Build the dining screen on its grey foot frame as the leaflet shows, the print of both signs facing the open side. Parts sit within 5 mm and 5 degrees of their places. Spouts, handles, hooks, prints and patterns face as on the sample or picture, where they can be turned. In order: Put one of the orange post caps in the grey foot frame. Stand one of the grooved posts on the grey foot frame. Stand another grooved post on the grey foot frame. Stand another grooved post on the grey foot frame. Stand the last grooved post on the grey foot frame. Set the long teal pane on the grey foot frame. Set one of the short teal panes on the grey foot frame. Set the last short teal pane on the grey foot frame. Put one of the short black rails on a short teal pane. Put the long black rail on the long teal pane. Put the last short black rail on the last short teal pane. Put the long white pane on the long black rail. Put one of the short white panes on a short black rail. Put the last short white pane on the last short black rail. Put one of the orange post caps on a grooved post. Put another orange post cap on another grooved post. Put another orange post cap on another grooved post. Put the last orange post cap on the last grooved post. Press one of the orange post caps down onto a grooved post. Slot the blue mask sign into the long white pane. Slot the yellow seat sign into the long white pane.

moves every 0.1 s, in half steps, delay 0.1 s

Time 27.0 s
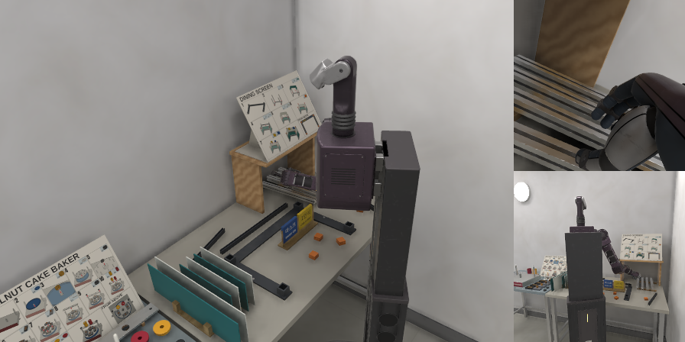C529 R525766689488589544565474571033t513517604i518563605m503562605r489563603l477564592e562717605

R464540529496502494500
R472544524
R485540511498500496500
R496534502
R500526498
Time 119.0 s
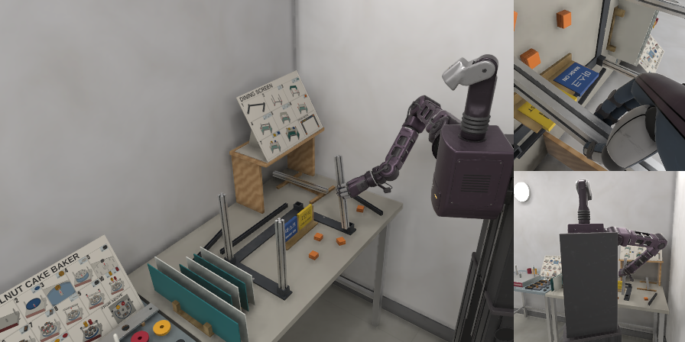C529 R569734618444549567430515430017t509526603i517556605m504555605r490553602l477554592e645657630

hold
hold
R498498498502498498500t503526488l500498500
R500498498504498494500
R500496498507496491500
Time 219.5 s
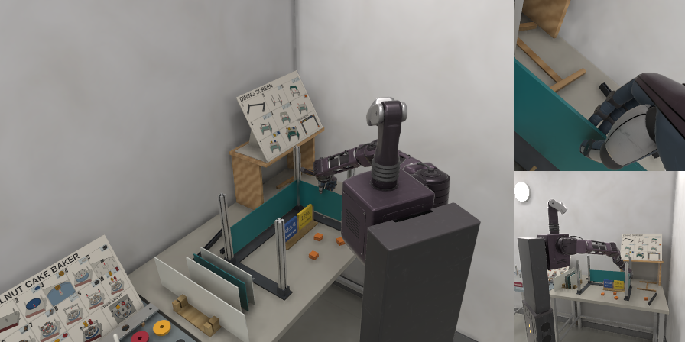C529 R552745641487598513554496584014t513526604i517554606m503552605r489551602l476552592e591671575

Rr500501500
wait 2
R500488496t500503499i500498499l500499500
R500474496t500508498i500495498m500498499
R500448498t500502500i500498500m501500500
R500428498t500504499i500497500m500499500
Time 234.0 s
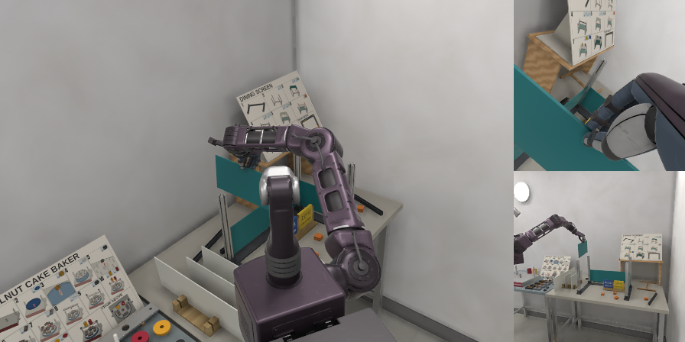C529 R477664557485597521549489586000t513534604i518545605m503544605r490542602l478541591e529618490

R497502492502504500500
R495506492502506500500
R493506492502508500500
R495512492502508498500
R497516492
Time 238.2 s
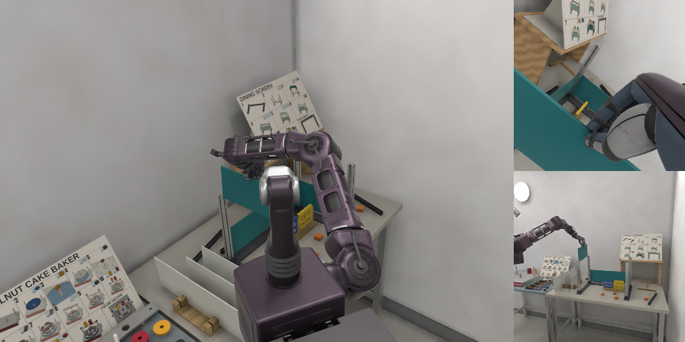C529 R480673556492598519554488583000t512534604i517545605m505544606r489543603l478541591e529622491

hold
Rt501527486i499481490m499493496r501496498
R498498496
R496498496500502498500
R496500498i499480489m501491495
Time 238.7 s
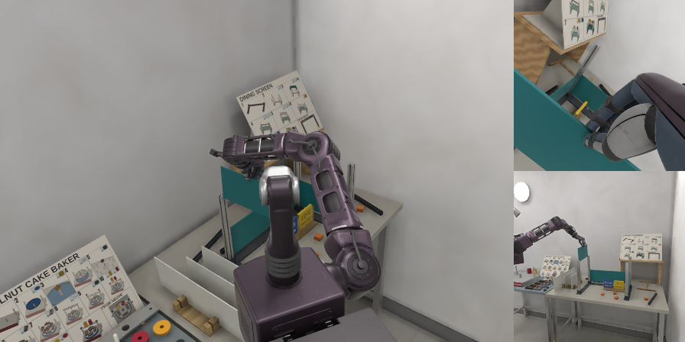C529 R480673556492598519554488583000t512534604i518545605m504544605r489543603l478541591e528622492

hold
R496498498500502500500
R496498498498502498500i500481490m499494497
hold
R496498498500502498500
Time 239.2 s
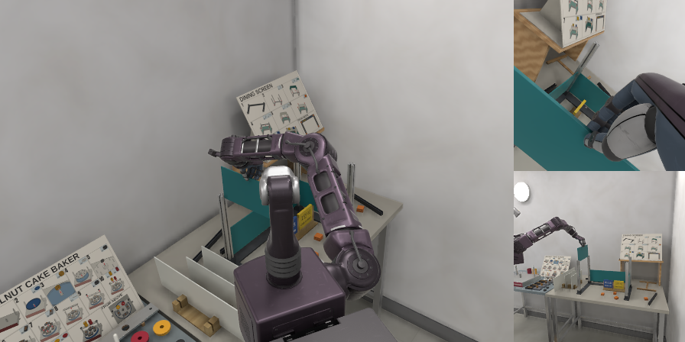C529 R479673557494598518556488582000t512534604i516545605m505544605r490543602l478541591e526623492

R496498498t502527485i500481490m499493496
R496500498500502498500
R498500498
R498500498498502498500t502527486m501491496
R496498500
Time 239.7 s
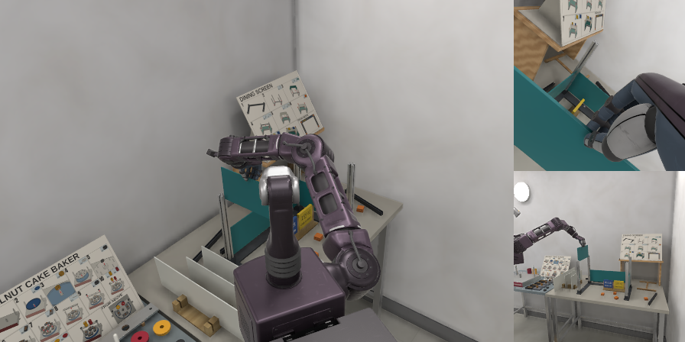C529 R479674557495598518557488582000t512534604i517545605m503544605r490543602l478541591e524623492

R496498498500502500500
R496498498500502500500m499493496
R496500498
R494502496500502498500
R492506495e486500497
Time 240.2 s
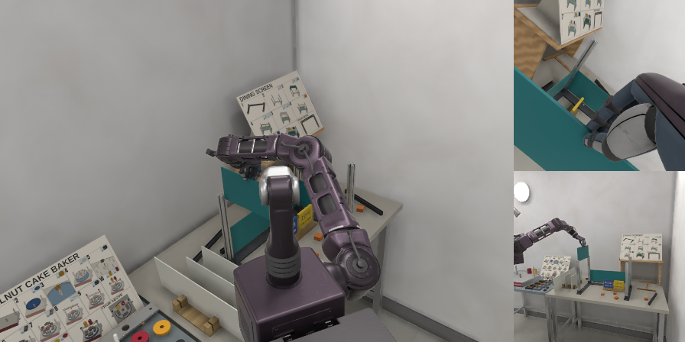C529 R478674558496598517558489581000t513534604i517545605m504544605r490543602l478541591e523624492

R491510491
R491512491500500500500
R491514493
R494516494
R498520498
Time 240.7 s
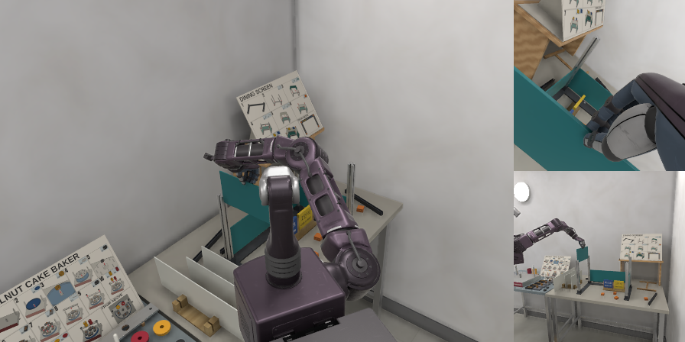C529 R477677557496599517558489580000t513534604i517545605m504544605r490543602l478541591e520625492

R502524502
R504526504
R504526504
R502534502
R500544500
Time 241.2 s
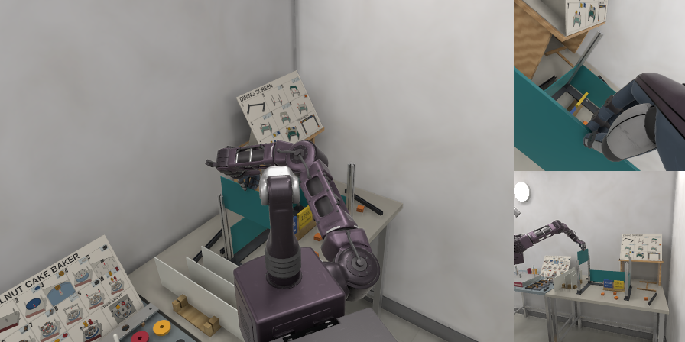C529 R477684558496599517558489580000t513534604i517545605m504544605r490543602l478541591e520628493

R500552496
R498556494e490524507
R498558494e488522505
R497556492m500492495
R495546492
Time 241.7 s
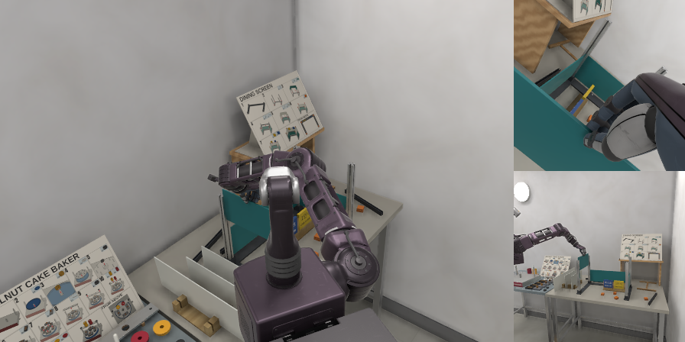C529 R477698558496599517558489580000t513534604i517545605m504544605r490543602l478541591e519634495

R498536494
R498518496
hold
hold
hold
R500510496
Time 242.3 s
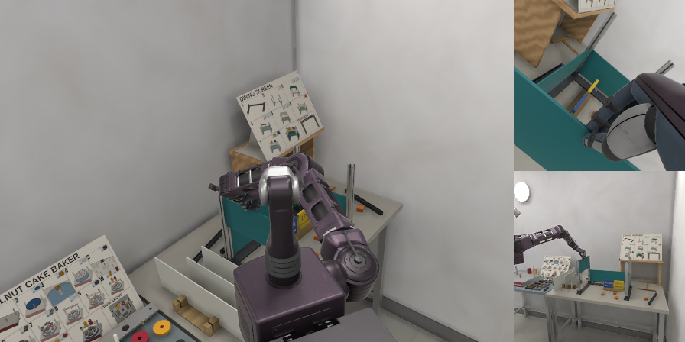C529 R477704557496599517558489580000t513534604i517545605m504544605r490543602l478541591e518638496

R500528498
R500550498498500500500e497540510
R498564498e501556512
R498572496e493554509
R500574496e492556507
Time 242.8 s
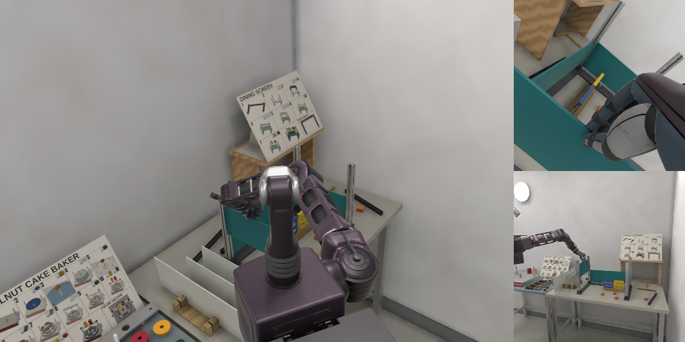C529 R477715557496599515558490581000t513534604i517545605m504544605r490543602l478541591e518645498

R498574496500498500500e496560504
R500574496e496564504
R500574498
R500570498e496564496
R498556496
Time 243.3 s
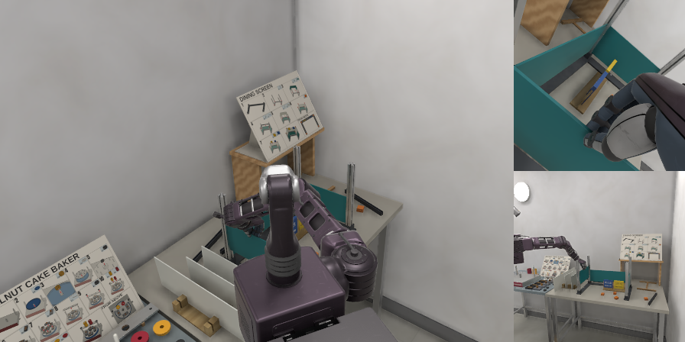C529 R477733557496599515558490581000t513534604i517545605m504544605r490543602l478541591e516659499

R500538496
R498522498
R498516496
R498510496e504518498
R500506496e508518499
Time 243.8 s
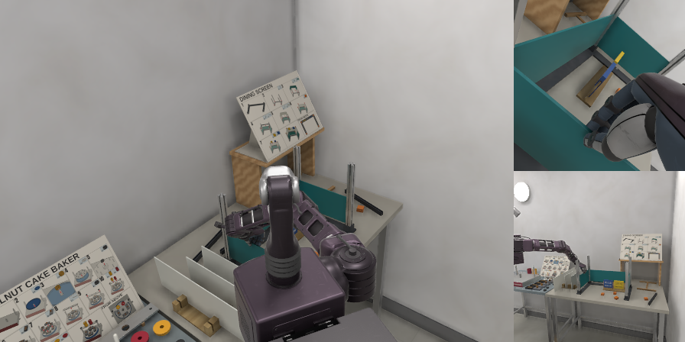C529 R477742557496599515558490581000t513534604i517545605m504544605r490543602l478541591e515668498

hold
hold
hold
Rt502521490i499485493m500494497
Rt500507497i500495498m500498499r500499499
Rt500499500i499501500m500501500r500501500l500501500
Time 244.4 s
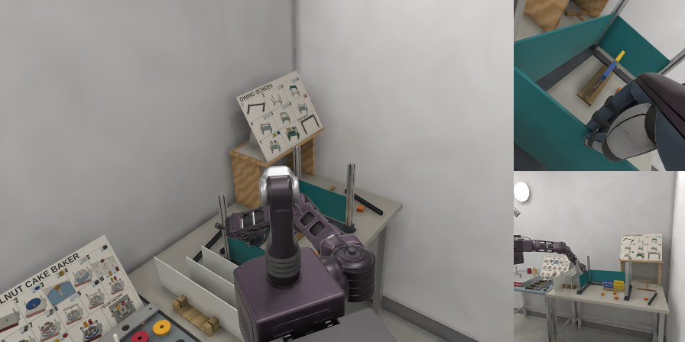C529 R477743557496599515558490581000t513534604i517545605m504544605r490543602l478541591e516671498

R498500498t499497500i499503500m500503500r500504500l500503500
Rt500496500i500505500m500505500r500506500l500504500
Rt500494500i500507500m500508500r500509500l499509500
Ri500505500m500506500
Rt500497500l500506500
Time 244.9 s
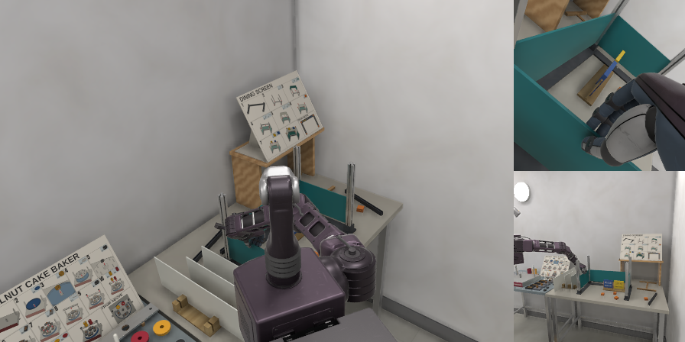C529 R477743557496599515558490581009t513529604i518550605m504549605r490549602l478546591e516671498

Rm499501500l500505500
hold
Rl499503500
hold
hold
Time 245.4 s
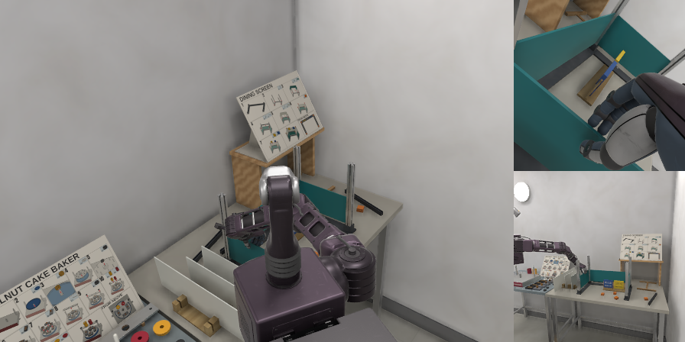C529 R477743557496599515558490581014t513526604i518553605m503553605r490553602l477554591e516671498

hold
R500484498t500495500i500505500m500505500r500506500l500505500
R500468498500498500500
R506438498500494500500
R514416499502488498500
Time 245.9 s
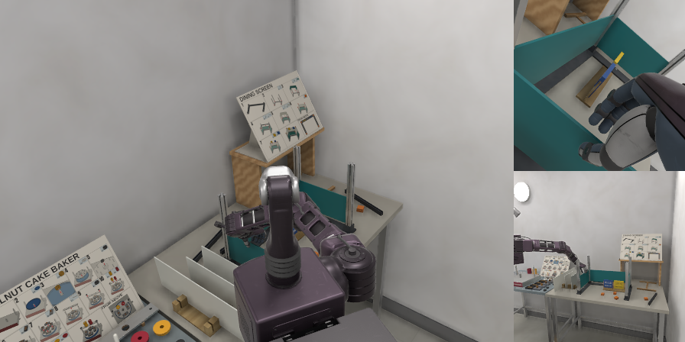C529 R477740557496599515558490581021t513522604i518556605m503556605r489557602l477559591e517669498

R528400502504478496500
R542400505506468494500e581414510
R559414510506462494500e594420503
R571428513508458493500
R581450514506460494500e618472491
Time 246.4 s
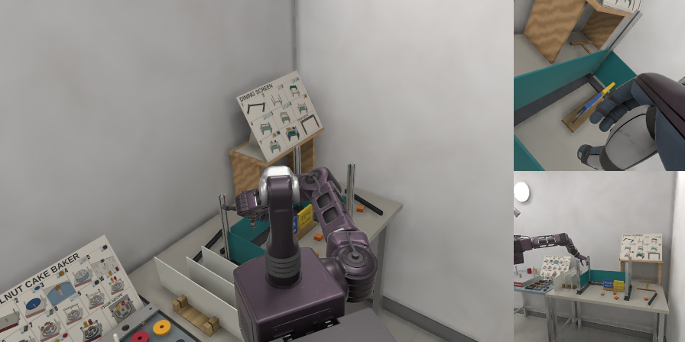C529 R485719559496598518539485591024t513521604i518558605m503558605r489559602l477560591e533651501

R589466515506460494500e621492485
R591480515506462494500
R587488513506466496500
R567494511506474498500e580516476
R545498507504482498500e557522482
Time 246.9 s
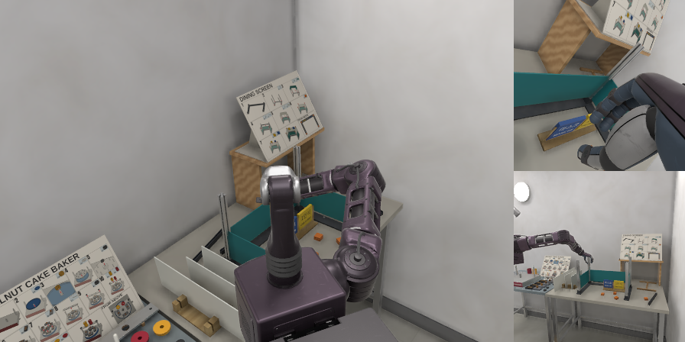C529 R506711563495597522507479597024t513521604i518558605m503558605r489559602l477560591e561647497

R520500502e529514490
hold
hold
hold
hold
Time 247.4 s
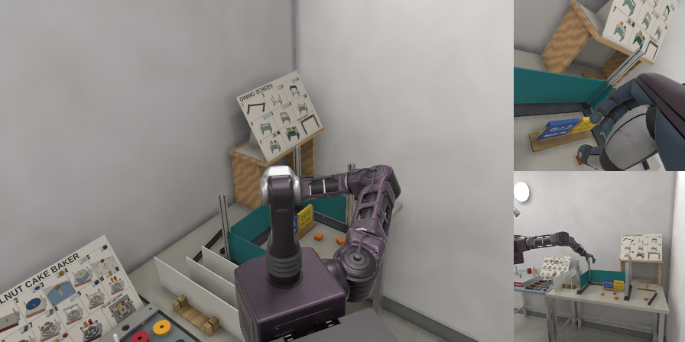C529 R512710564494597523499477597024t513521604i518558605m503558605r489559602l477560591e568650494

hold
hold
B501497503
B503492508
B505486515
B507480520
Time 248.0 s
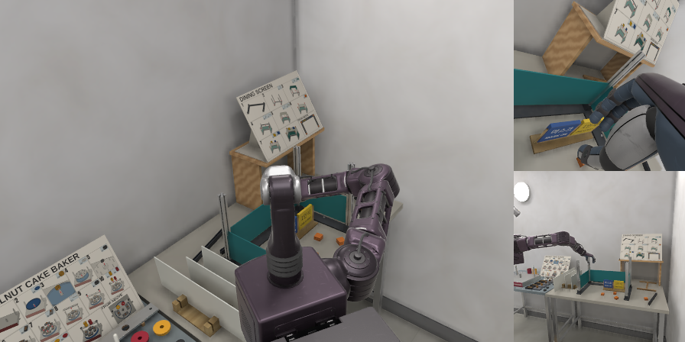C529 R511710565493597523498477597024t513521604i518558605m503558605r489559602l477560591e568650496

B509474526
B510469532
B512464537
B515459542
B517455546
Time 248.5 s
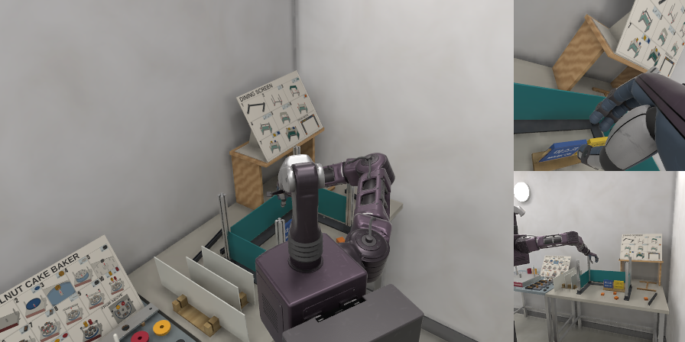C529 R505710575491597522487477596024t513521604i518558605m503558605r489559602l477560591e569650511

B518451550
R498500500 B519448554
B521444558
B522442561
B523439563
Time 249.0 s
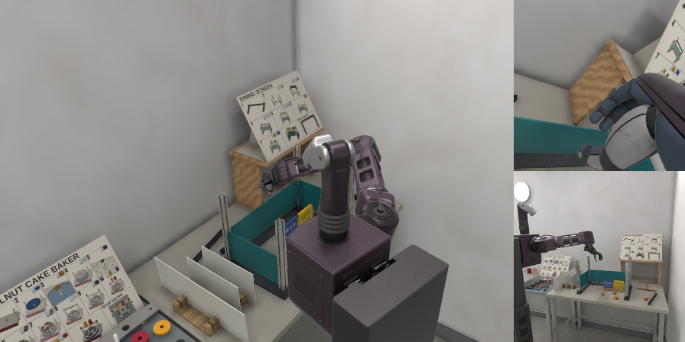C529 R492710592487597520469477592024t513521604i518558605m503558605r489559602l477560591e567650540

B524438564
B524437565
B525436567
B525437566
B524438564
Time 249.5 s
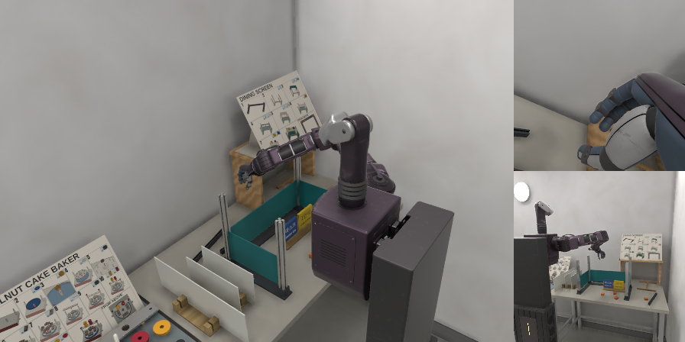C529 R471710608483597516448477582024t513521604i518558605m503558605r489559602l477560591e556650574

B524438564
B523440563
B522442561
B521444558
B520447555
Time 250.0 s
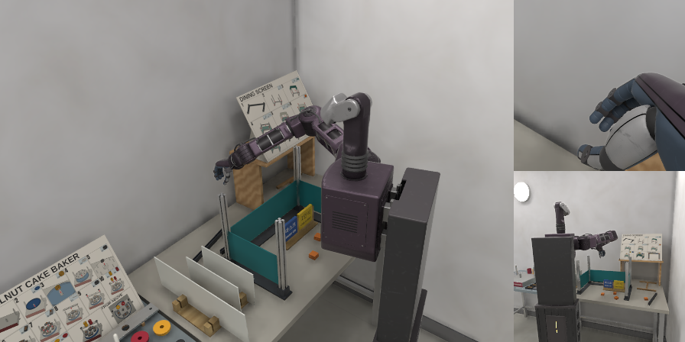C529 R448710617480597511430477568024t513521604i518558605m503558605r489559602l477560591e538650605

B518451550
B516455547
B515459543
B513464538
B511468532
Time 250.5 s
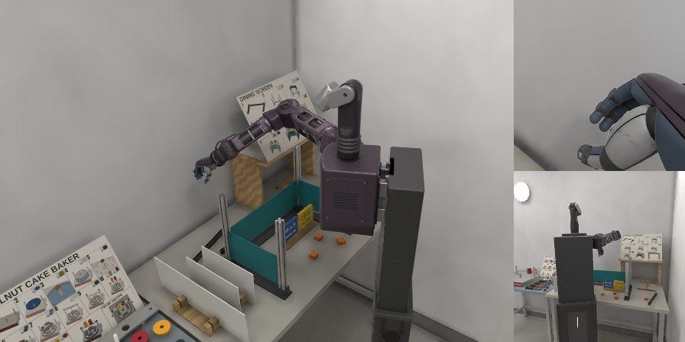C529 R429710621478597508420477555024t513521604i518558605m503558605r489559602l477560591e520650625

B509473527
B507479521
B505486515
B503492509
hold
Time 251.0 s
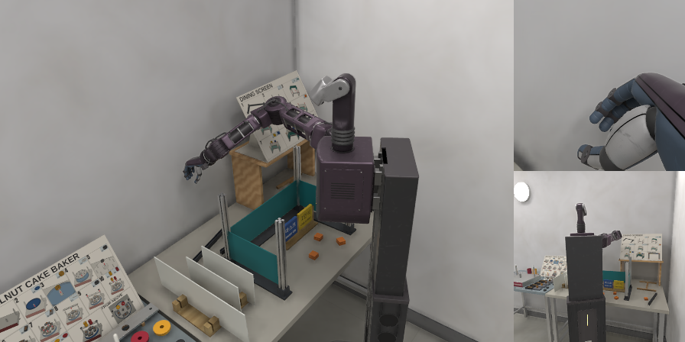C529 R421711623477597506416477549024t513521604i518558605m503558605r489559602l477560591e509650635

hold
hold
hold
hold
hold
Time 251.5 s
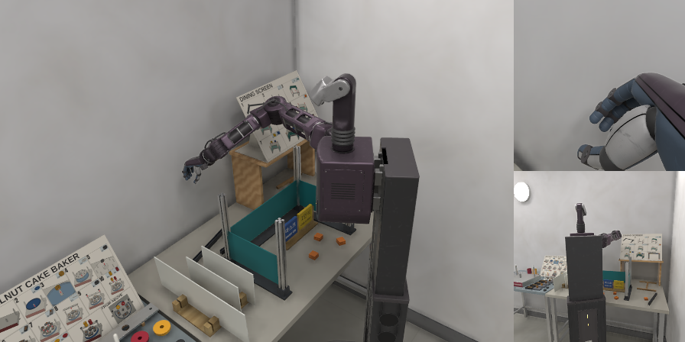C529 R420710622477597506415477548024t513521604i518558605m503558605r489559602l477560591e508650635

hold
hold
R506510498498500498500
R510526499496500496500
R518552501491502493500
R524574500487502491500
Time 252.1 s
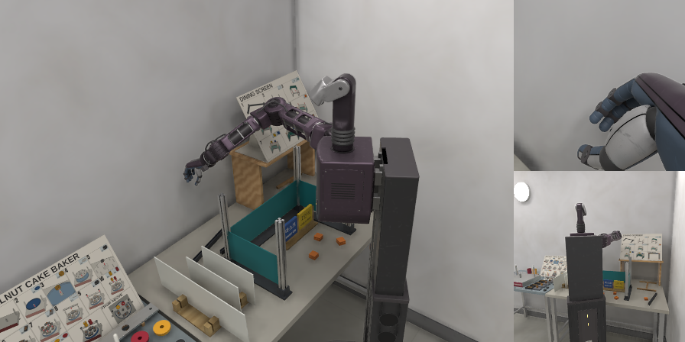C529 R421714622479598504415480548024t513521604i518558605m503558605r489559602l477560591e508651635

R530596496485502487500e496540500
R529606492483500485500e490540497
R525610482483500483500
R520610474481498485500
R516608469481498485500
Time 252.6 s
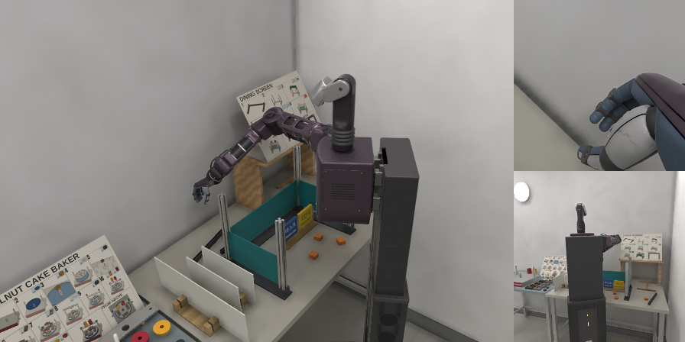C529 R428739620491599490414497551024t513521604i518558605m503558605r489559602l477560591e507660635

R516606469483498485500
R516602469483498485500e475552468
R512590473485496489500e479546467
R510568479489498493500e486542475
R507544485494498494500e499538486
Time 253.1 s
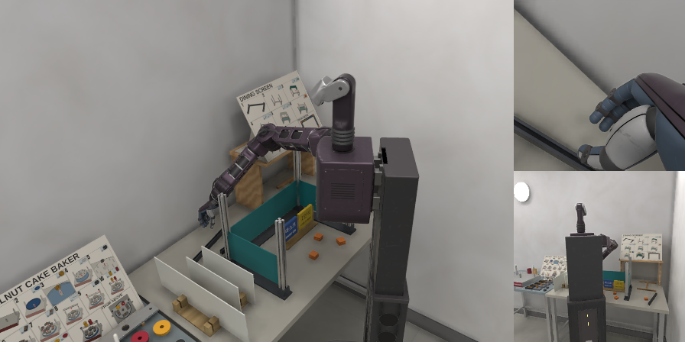C529 R431763613502597476413514548024t513521604i518558605m503558605r489559602l477560591e501674628

R503518492
hold
hold
R499506490
R498514480500498500500
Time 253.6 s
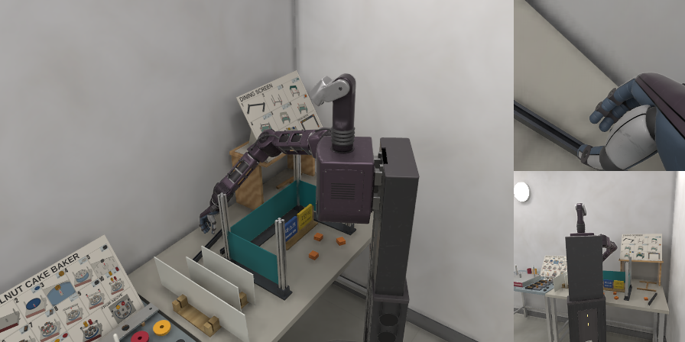C529 R432767611504596474413517547024t513521604i518558605m503558605r489559602l477560591e501679626

R496528468500496500500
R493538464500496500500
R496542470500496500500
R499538484
R500530494
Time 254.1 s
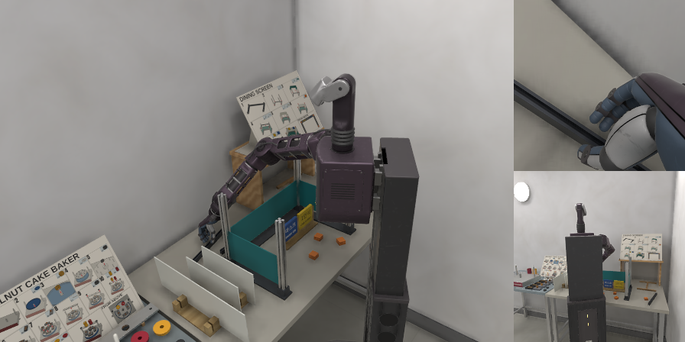C529 R430775605505596474412517545024t513521604i518558605m503558605r489559602l477560591e498685621

R502524498
R502512498
hold
hold
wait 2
R500500500
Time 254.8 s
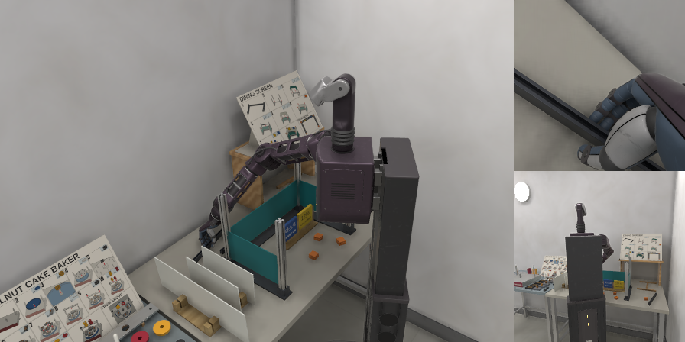C529 R430780605505596474412517544024t513521604i518558605m503558605r489559602l477560591e498689617

hold
hold
hold
Rt500504500i500496500m500495500r500495500l500495500
hold
Rt500504500i500496500m500495500r500494500l500495500
